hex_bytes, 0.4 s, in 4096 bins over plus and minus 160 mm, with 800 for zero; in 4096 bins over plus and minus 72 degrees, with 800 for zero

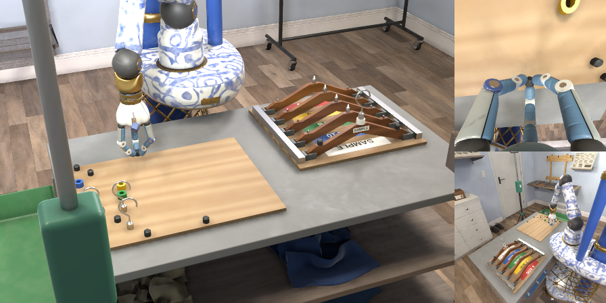R -262 866 1485, 0 100 -1, -95 0 31, 11, tips 0 -14 146, 11 6 146, -12 7 146. Base. Camera 921, -1 51 86, 100 2 0

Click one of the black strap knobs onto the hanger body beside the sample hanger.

5693F57B17F47FB782FFF800800800800800800800800800800800800
